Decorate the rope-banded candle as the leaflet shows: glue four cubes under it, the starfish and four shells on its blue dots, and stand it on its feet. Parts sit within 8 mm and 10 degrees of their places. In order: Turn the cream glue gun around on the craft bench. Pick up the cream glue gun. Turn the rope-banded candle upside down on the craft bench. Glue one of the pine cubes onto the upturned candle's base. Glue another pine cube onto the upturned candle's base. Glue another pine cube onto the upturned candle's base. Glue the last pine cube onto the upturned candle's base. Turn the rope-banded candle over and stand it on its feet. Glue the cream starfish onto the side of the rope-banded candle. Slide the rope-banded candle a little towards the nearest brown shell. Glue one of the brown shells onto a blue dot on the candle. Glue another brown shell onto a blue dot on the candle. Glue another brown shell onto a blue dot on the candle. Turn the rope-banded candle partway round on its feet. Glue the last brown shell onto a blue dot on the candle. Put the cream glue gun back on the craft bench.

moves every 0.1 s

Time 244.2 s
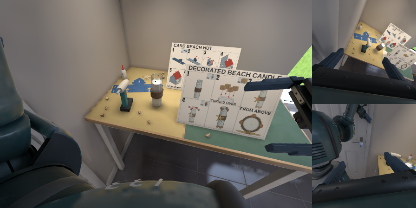C544 R545545288402515511506471596110e616584226 L408527317527558577596475485110e463473291

hold
R500497500 L500497500
R500490500e500491500 L500490500e500491500
R500483500e500483499 L500483500e499482500
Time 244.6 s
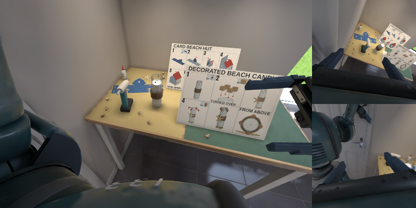C544 R545544288402515511506471596110e616585226 L408527317527558577596475485110e463474290

R500481500e500480499 L500481500e499479501
R500487500e500485499 L500487500e499485501
L500494500e500493500
hold
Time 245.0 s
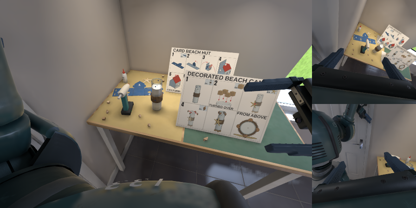C544 R545545288402516511506471596110e616584226 L408528317527558577596475485110e463473291

R500500500 L500500500
hold
hold
L505511510505504503500
L510524521510509506500
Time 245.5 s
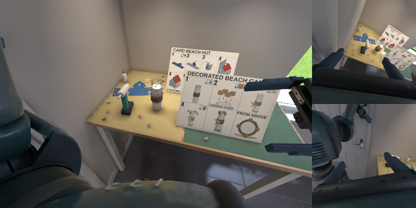C544 R545545288402515511506471596110e616584226 L408529319528557578596477482110e462473291

L514534529512511507500
L515539532512511506500
L517541534510509504500
L518542535507507502492
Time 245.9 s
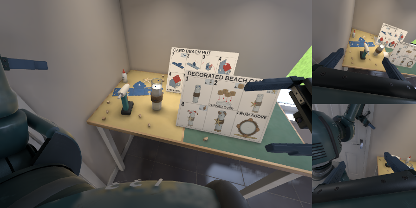C544 R545545288402516511506471596110e616584226 L415544332536546581593490465110e455475296

L520541536503504500500
L521540537499503499491
L523538538496501497500
L524535539493499496494e511516519
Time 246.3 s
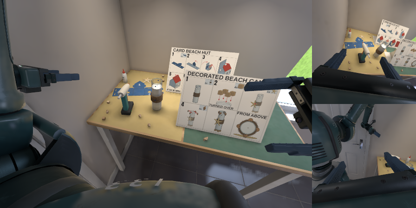C544 R545545288402516511506471596110e616584226 L424561347540545580591489460096e453482307

L527532540490498496500e519514514
L529528541488497496493
L531525543486496497500
L531522543484495498494
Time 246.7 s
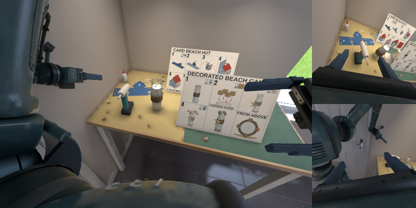C544 R545545288402516511506471596110e616584226 L435574364540556573592478467083e463488312

L533520543483494501500e537514501
L532519542482493503500e536515500
L532521541481493508500e537521501
L529524538481493513500
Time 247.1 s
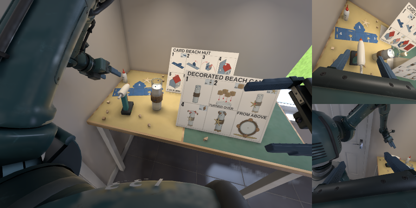C544 R545545288402516511506471596110e616584226 L448583382531575559595475482077e478495313

L522528530483493518500
L514531520485494520497
L505529510491497516500
L501524504496498509500
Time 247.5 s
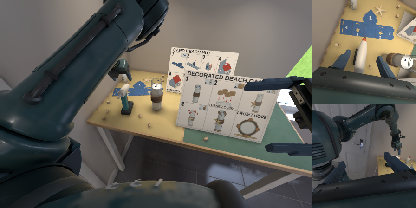C544 R545545288402515511506471596110e615584226 L455595391506590543600497492074e491510314

L499514500499499503500
hold
hold
hold
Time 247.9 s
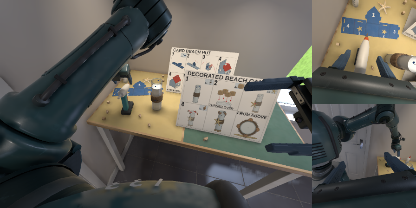C544 R545545288402516511506471596110e616584226 L455598391503591542600500493074e493513315

L500510498500500500496
L500520496500500500490
L499526495
L499526497501501500496e496509507
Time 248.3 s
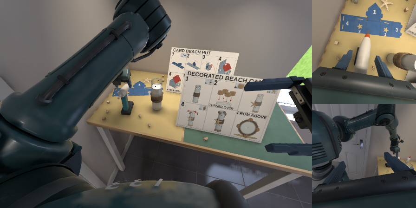C544 R545545288402515511506471596110e616584226 L454605389503591542600500493064e493516317

L500524498
L500521498500500500500
L500512499
hold
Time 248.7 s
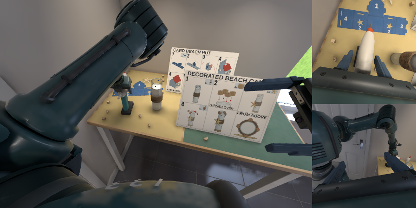C544 R545545288402515511506471596110e616584226 L454614389503591542600500492060e492519319

hold
L501500500500500500473
hold
hold
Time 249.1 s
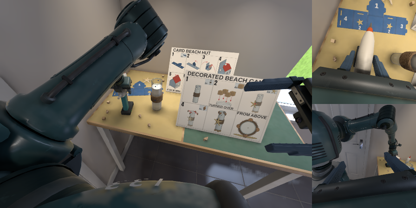C544 R545545288402515511506471596110e616584226 L455614389503591542600500492045e492519319

hold
hold
hold
L500499500500500499493
L500499500500500499504
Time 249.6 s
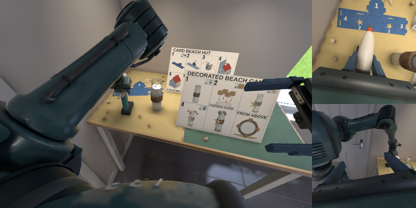C544 R545545288402515511506471596110e616584226 L454614389503591542600500492038e492519319

hold
L500500500500500500500
hold
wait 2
L500488500
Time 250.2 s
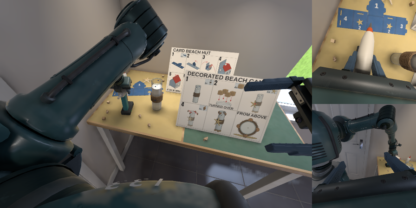C544 R545545288402515511506471596110e616584226 L454613389503591542600500492038e492519319

L500477500499499499500
L501474502496495494500
L503481502491491490500
L503482506489485489500
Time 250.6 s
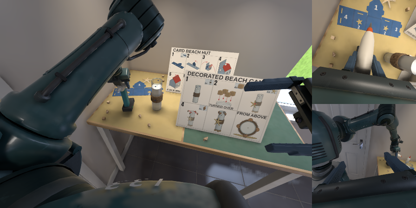C544 R545545288402515511506471596110e616584226 L455605389509594534599490502038e490515318

L502480509488480491500
L501480510489477494500
L499482509490476497500
L497486507492475500500
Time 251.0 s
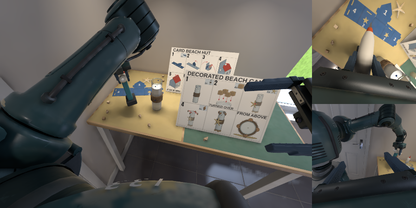C544 R545545288402515511506471596110e616584226 L455597393507597522592485536038e487517321

L496489506493474502500
L496492504494474503500
L495495502495474503500
L494499499495473504500
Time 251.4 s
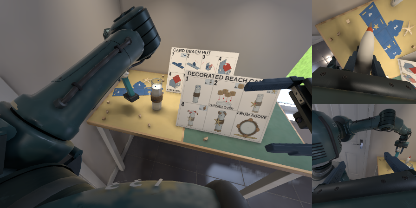C544 R545545288402516511506471596110e616584226 L453594395495599514572494569038e488522322

L494501498496474505500
L496503497497474506500
L496504495497474506500
L497506494497474506500
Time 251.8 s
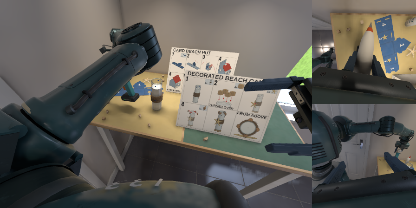C544 R545545288402516511506471596110e616584226 L451596393482598505541503591038e490528323

L497508494498474507500
L499510493499474507500
L500510492499474507500
L502510492499475506500
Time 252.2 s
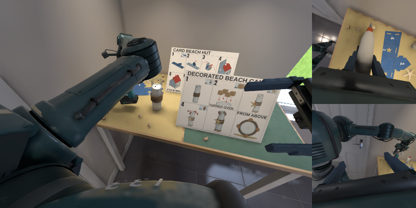C544 R545545288402516511506471596110e616584226 L451600391472596494504507600038e490536323

L503511492500475507500
L504511493501474507500
L505511494501474507500
L505510495502475507500
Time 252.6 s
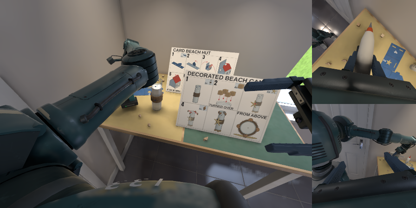C544 R545545288402515511506471596110e616584226 L452605388466593484467505594038e489543324

L505510496502477507500
L503513497501485505500
L501516499500493502500
L500511500501497500500
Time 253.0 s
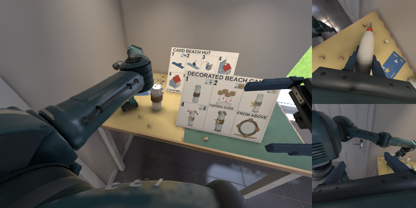C544 R545545288402516511506471596110e616584226 L453611387464591478450501586038e486548326

L500503500501499500500
hold
hold
L501499500
L500501500
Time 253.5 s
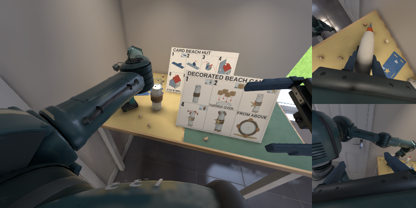C544 R545545288402516511506471596110e616584226 L453612387464591479449500586038e486549326

L500503500
L500504500
L500504500
L500503500
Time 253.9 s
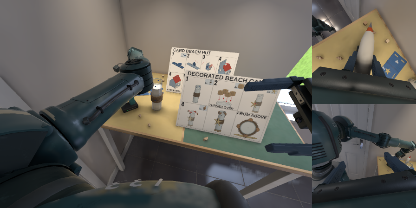C544 R545545288402515511506471596110e616584226 L453613387464591479449500586038e485549326

L500499500
hold
hold
hold
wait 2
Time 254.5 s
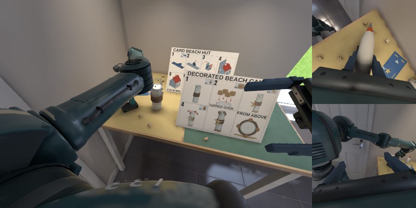C544 R545545288402515511506471596110e616584226 L453613387464591479449500586038e486549326

L500500499500500500528
hold
hold
hold
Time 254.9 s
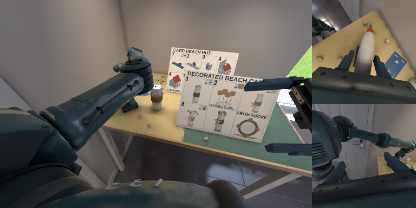C544 R545545288402515511506471596110e616584226 L453613387464591479449500586061e486549326

hold
hold
R500500500502500499500 L501497500
R501502502509498495500 L502488502
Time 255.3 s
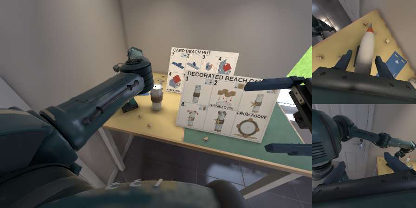C544 R545545288402517511505469595110e616584226 L454612387464591479449500586066e486549326

R502503504517497491500 L504478503
R503504505522495488500 L505473503
R503505505525494486497 L503472502499501502500
R504505505526493485500 L496470502498502506500
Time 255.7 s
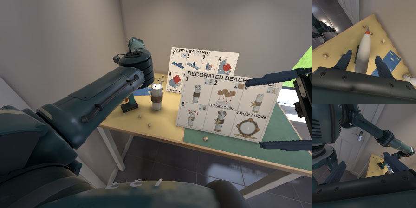C544 R546547290405530512491440579107e615582231 L455601388462590479450500587066e486544326

R504505505526493485500 L486466502497505512500
R505504505526492485500 L474458501495508520500
R506504504526491485497 L468451499492509526500
R506504504525491485500 L467446498490509529500
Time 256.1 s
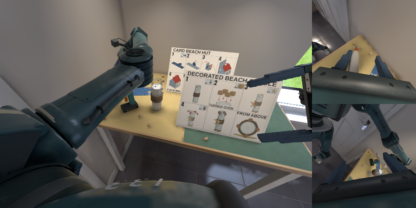C544 R548549292412545515467419549104e615579235 L444582388435572477461494592066e486543326

R506504504525490485500 L469443498490508529500
R506504504524489485500 L473442497489506529500
R507504505524489485500 L476440496487504530500
R508504505524489485500 L479439495486501531500
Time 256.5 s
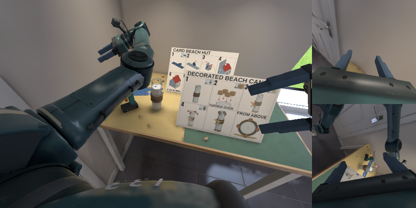C544 R551551294421557521444418513104e615576238 L433557387410534474471496596066e486545326

R508503505524488484497 L482437494486499531500
R508503504523487483500 L487437492486497531500e495506503
R508503505522487483496 L491439491486494530500
R509504505522487483500 L496441490486492529500
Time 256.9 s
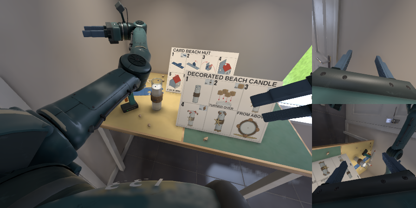C544 R554552296431567528427436475099e616574240 L428531384407488466466502594066e483547328

R510503506521486483500e505493498 L500443489486489529500
R510502505521486483500e505491498 L506445488488487529500
R510502506520485482500e507490496 L511447488489485529500
R510503506520485482500e509486492 L516451487490484529500
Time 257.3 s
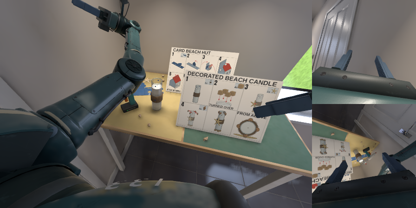C544 R558553299443573536424468444099e618571239 L432508378428446456447500585066e478551329

R511502506519485481497e509488492 L520455487491483528500
R511502506519485481500e505492495 L526460487493482528500
R511501507518485481500 L530464487495481527500
R511501508517484480500 L534470487497480527500
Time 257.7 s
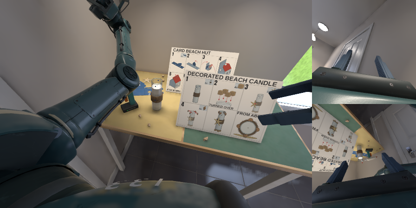C544 R563554302455577546435506424096e621567236 L443491373468421448430483569066e473556330

R512501508517484479500 L538475488498480527500
R512501508517484479500 L542482488499480527500
R512500508516485478497 L545488489501480527500e488510500
R512500508515485478500 L547494490502480527500e488509501
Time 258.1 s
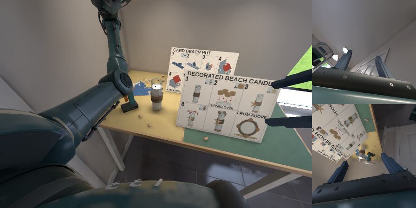C544 R568554305467577555461542418093e622565235 L462484368517418446425454547066e467560331

R512499509514485477500 L547500491503480527500e488510500
R512499510514485477500 L548508492504481527500
R512498510513485476500 L548514493506481527500
R512499510512485476500 L547521494507481527500
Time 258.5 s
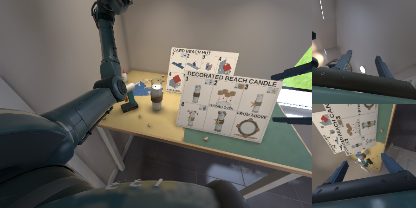C544 R573554309480574564498565424093e623564233 L482488365561437452439424523066e462565331

R512498511512486476496 L546528495508481527500
R512497512512486475500 L543534496508482527500e487514497
R512496512512486474500 L540539496509483527500
R512497512511487474500 L536544497510484527500
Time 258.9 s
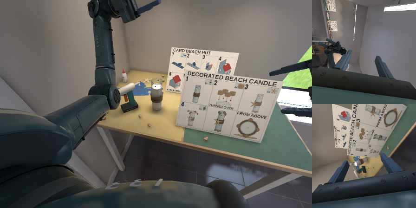C544 R578552314492567574537571440089e624562231 L500503363590472466470405499066e456571329

R512496512510488474500 L531549497512484527500
R512495513510488474500 L526554497513484527500e482517492
R511494513510489473497 L521558497514485526500e483518491
R511494513509490473500 L515560496515486526500e480518490
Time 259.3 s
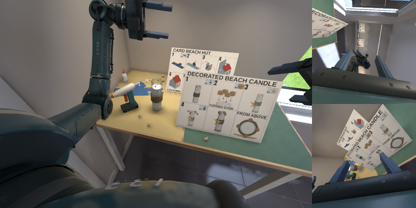C544 R583551320503557582572556459086e625561228 L511526362598514487511403478066e448578326

R510494514508490472500 L509561495516487526500e476519488
R510493515508491472500 L502561493517488525500e474518486
R509493514508492472500 L496561491519489525500e472518483
R508493514508493472500 L488557490520490524500e469517481
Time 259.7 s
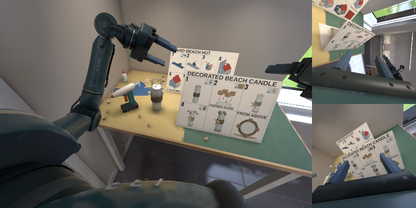C544 R587548326513543589593526474086e626559227 L511552358587548513549423460066e438587320

R507492513508493473497 L484551490519491522500
R505493510506495478500 L484537491516494517500
R504495507504497485500 L487524493512496512500
R502499504502499493500 L492512497
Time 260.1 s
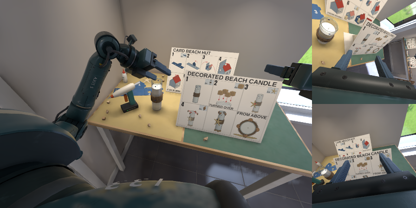C544 R589545330518532593598500482083e626558227 L505566355572561532568445451066e426591313

L497504499501500502500
hold
R499500500
hold
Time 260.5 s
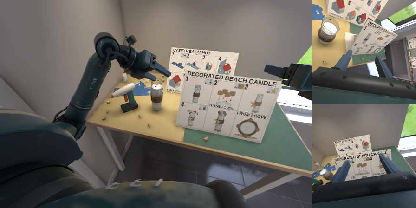C544 R589545330518531593598499481083e626559227 L505566355572562532568446451066e425591312

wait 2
B500500501
B502498508
B506495519
B510492532
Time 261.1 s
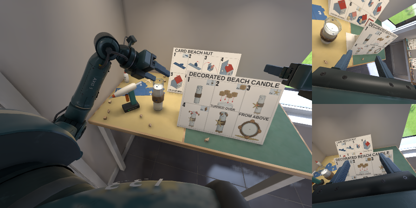C544 R589545330518531593598499481083e626559227 L505566355572562531568445451066e425591313

B513489544
B516487554
B519485563
B521484570
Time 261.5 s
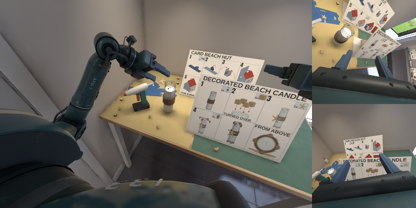C544 R589545330518531593598499481083e626559227 L505566355572562531568445451066e425591313

B523483575
B524482579
B524481579
B524482579
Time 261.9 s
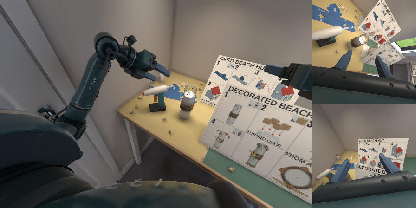C544 R589545330518531593598499481083e626559227 L505566355572562531568445451066e425591312

B523483576
B521484570
B519485564
B516487555
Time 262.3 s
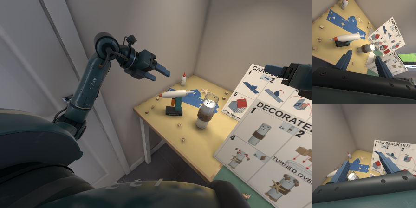C544 R589545330518532593598499481083e626559227 L505566355572562531568445451066e425591312

B513489545
L500500500 B510492534
B506495522
B503497510
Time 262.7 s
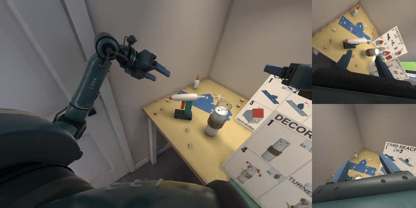C544 R589545330518532593598499481083e626559227 L505566355572562531568445451066e425591312

hold
hold
hold
hold
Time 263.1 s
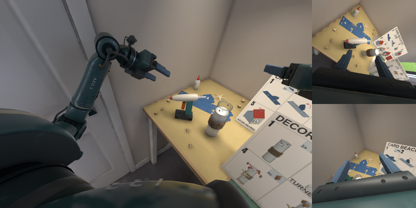C544 R589545330518531593598499481083e626559227 L505566355572562531568445451066e425591312

hold
hold
R491511504498501500500
R482523509497502501500
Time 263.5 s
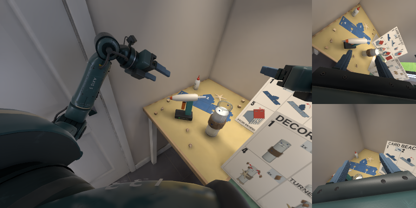C544 R587548331518533593598499481083e625559229 L505566355572562531568446451066e425591313

R474533514497502500500
R471537516497501499500
R468538519498500499500
R467537521499500498500
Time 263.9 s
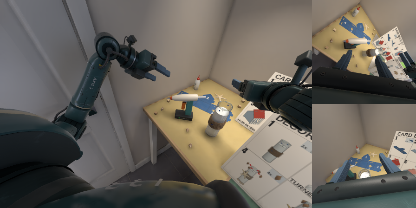C544 R574564338520536591598497479083e619567240 L505566355572562531568446451066e425591313

R466536524499499497500
R467535525500498497500
R468535526501498497500
R470536526501498498500
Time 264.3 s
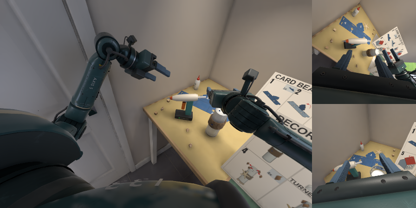C544 R560579349520535592598493481083e608575251 L505566355572562531568446451066e425591313

R472538525500498498500
R474540524500497499500
R476543522500498501500
R478546520499499503500
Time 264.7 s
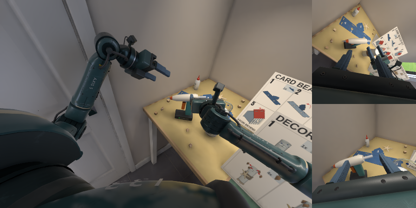C544 R549596359518535592598492484083e597582257 L505566355572562531568446451066e425591313

R481548517497499504500
R484547514496500505500
R488539510496501506500
R491529507496501505500
